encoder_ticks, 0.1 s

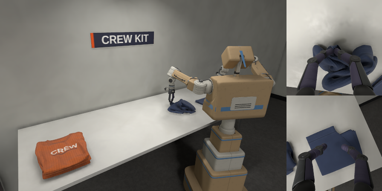R joints 120 13 -114 86 -65 5 -105, 537 -148 1000, 42 3 -91, 0 -100 -4, 39, tips 0 -28 146, 0 27 147. L joints 106 31 -125 67 -68 24 -100, 477 354 872, -3 -3 -100, 69 -73 0, 0, tips 0 6 146, 0 -9 145. Torso joints 472. Base. Camera -1187 874 1633, 92 -12 -37, -13 -99 1
3409,2199,746,3029,1314,2103,849,39,0,-28,146,0,27,147,3251,2395,621,2814,1270,2324,916,0,0,6,146,0,-9,145,472,0,0,2048

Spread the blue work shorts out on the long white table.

3401,2281,762,3087,1351,2089,847,39,0,-28,146,0,28,147,3318,2494,647,2913,1257,2257,963,0,0,-22,128,0,28,120,472,0,0,2048
